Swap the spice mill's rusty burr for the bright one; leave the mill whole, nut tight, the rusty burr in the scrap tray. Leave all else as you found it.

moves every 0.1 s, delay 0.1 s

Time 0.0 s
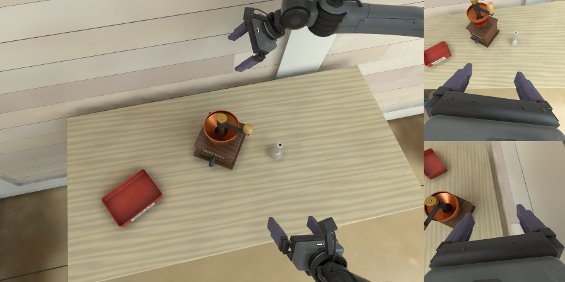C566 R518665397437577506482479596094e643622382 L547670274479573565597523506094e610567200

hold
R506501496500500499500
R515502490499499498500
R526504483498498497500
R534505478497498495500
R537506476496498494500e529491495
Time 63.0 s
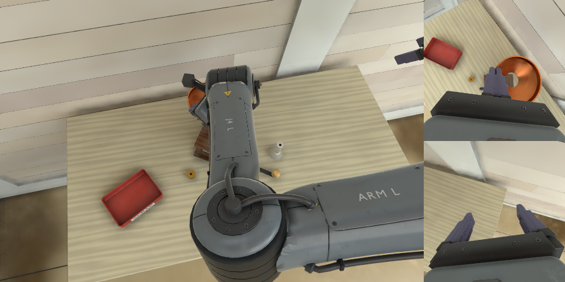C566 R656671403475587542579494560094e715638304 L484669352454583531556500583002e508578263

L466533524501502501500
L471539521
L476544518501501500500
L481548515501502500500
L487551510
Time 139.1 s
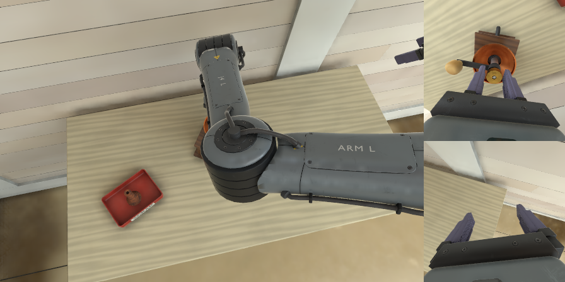C566 R656671403475587542579494560094e715638304 L508685351500600500402500521040e511587283

L500500499500450500500
L500500500500449500500
L500500500500449499500
L500500501500449500500e501504499
L500500500500453500500
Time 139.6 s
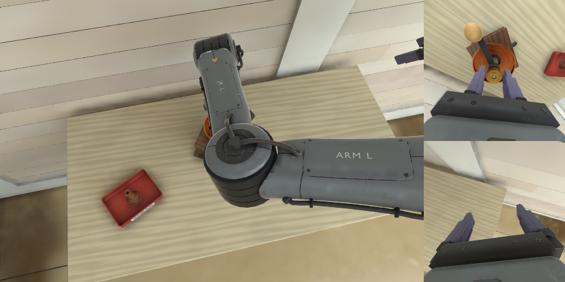C566 R656671403475587542579494560094e716638304 L508685351500600500428500431040e512591282

L501500500500472500500
L500500500500491500500
L500500500
L500500500500500500500
hold
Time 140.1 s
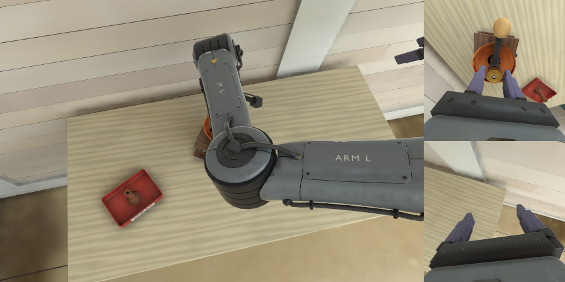C566 R656671403475587542579494560094e716639304 L508685351500600500457500410040e512592282

L500500500500500500460
hold
hold
hold
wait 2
L500500500500504500500
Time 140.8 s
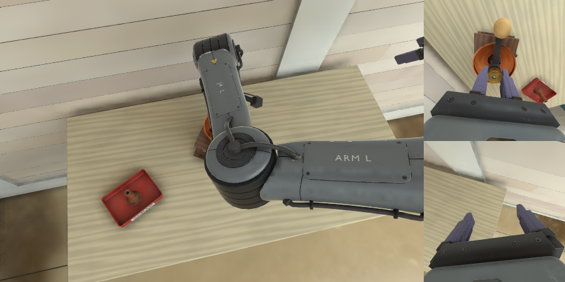C566 R656671403475587542579494560094e716639304 L509685351500600500457500410029e512592282

L500500500500522500500
L500500500500542500500
L500500500500551500500
L500500500500552500500e498492503
L500500500500552500500
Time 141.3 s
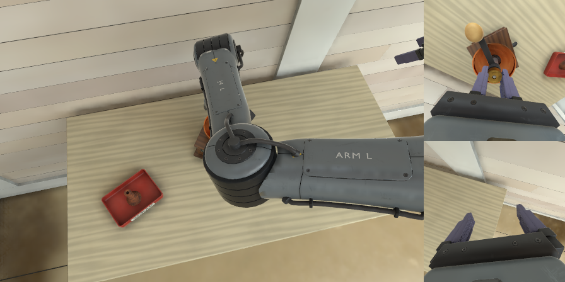C566 R656671403475587542579494560094e715638304 L508685351500600500407500463029e511590283

L500500500500552500500
L500500500500552500500
L500500500500552500500e498491503
L500500500500552500500
L500500500500553500500
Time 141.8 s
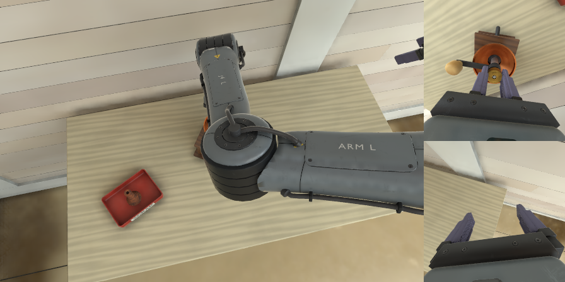C566 R656671403475587542579494560094e715638304 L508685351500600500419500559029e511585284

L500500500500553500500
L500500500500552500500
L500500500500552500500e498490503
L500500500500552500500
L500500500500552500500
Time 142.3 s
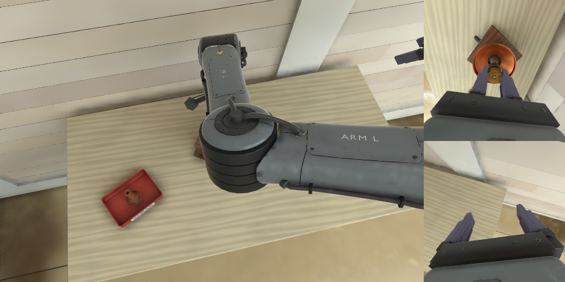C566 R656671403475587542579494560094e716638304 L508686351500600500507500600029e510581286

L500500500500552500500
L500500500500553500500
L500501500500552500500
L500501499500552500500e499489504
L500501499500552500500
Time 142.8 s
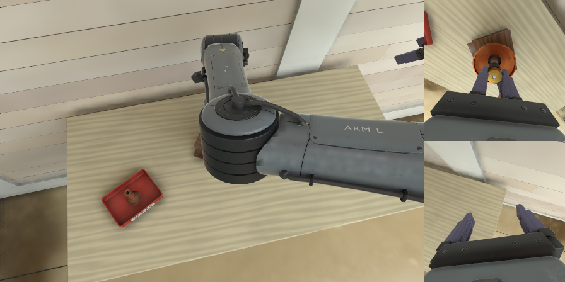C566 R656671403475587542579494560094e716638304 L508686351500600500588500548029e509577289

L500502499500552500500
L500502499500552500500
L500503499500552500500
L500503499500552500500
L500504499500553500500e501489507
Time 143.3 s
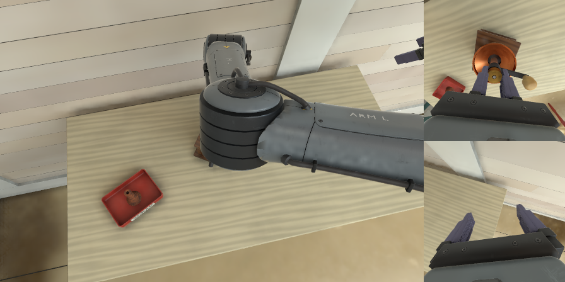C566 R656671403475587542579494560094e716639304 L508686351500600500587500451029e509573291

L500504499500549500500
L500504499500530500500
L500503499500511500500
L500503499500504500500
hold
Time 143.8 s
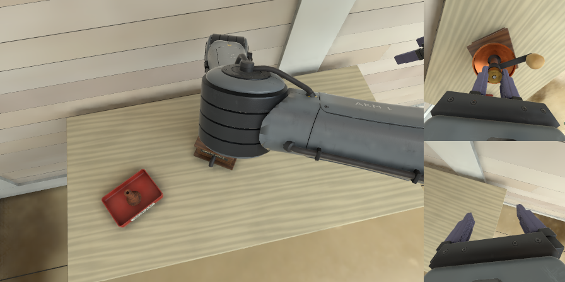C566 R656671403475587542579494560094e715638304 L508686351500600500557500418029e509569293

L500503500500502500515
hold
hold
hold
L500501500
hold
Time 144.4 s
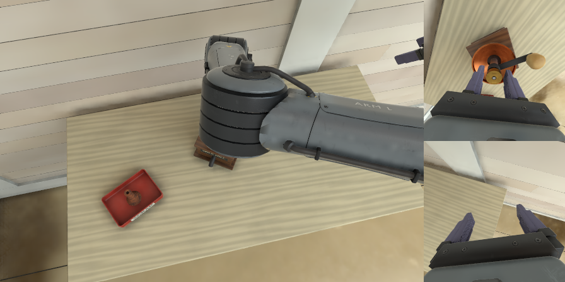C566 R656671403475587542579494560094e715638304 L509687351500600500556500417044e510570293

L500498500
L501487499501500501500
L502476497503500503500
L504473490506500507500
L508476483510500511500
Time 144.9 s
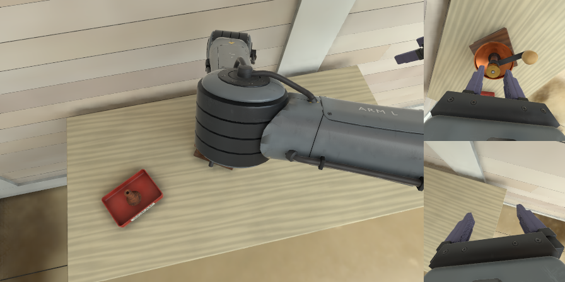C566 R656670403475587542579494560094e715638304 L509678349494600506555508417044e508565285

L511479481512500513500e495498450
L511479482512500513500e499503452
L510479482512500512500
L509479483512500512500
L509482483509500510500
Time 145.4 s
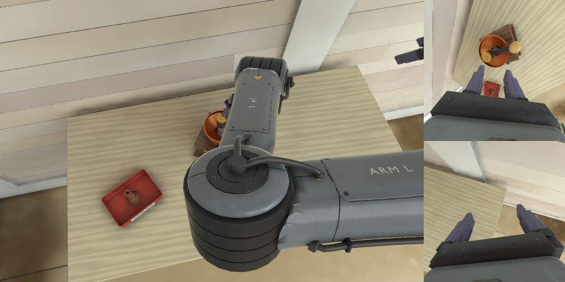C566 R656671403475587542579494560094e715639304 L515666338471591528550540423044e507565259

L508485486507500508500
L505491492505500505500
L502497496
hold
L500500500
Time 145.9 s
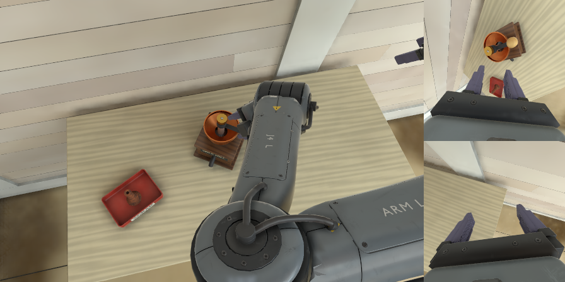C566 R656671403475587542579494560094e716639304 L517661334464587535546549426044e509566250

hold
hold
hold
hold
hold
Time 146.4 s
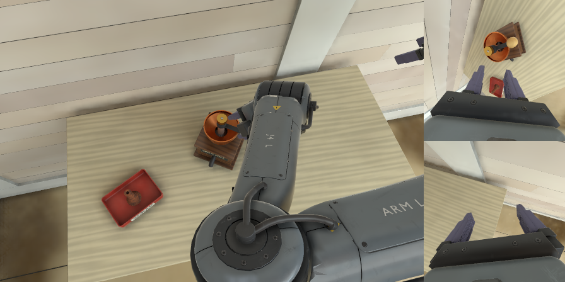C566 R656671403475587542579494560094e716639304 L517661334464587535546549426044e509566250

hold
hold
hold
hold
hold
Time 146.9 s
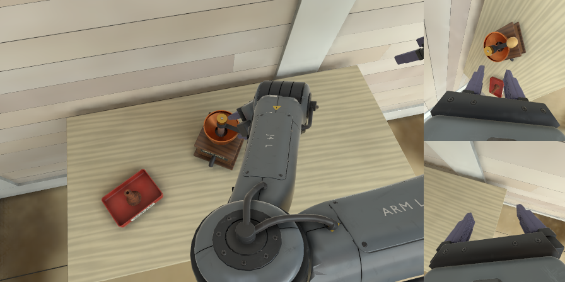C566 R656671403475587542579494560094e716639304 L517661334464587535546549426044e509566250

done
